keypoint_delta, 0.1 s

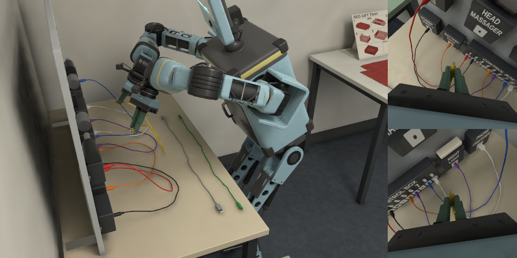R -352 800 1536, -58 82 4, 8 1 100, 11. L -238 743 1215, -41 82 -40, -69 0 72, 11. Base. Camera 1007, -1 53 85, 100 3 0

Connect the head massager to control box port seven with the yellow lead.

R481519462505499482495499459 L481495478492499515470499526 B500500500
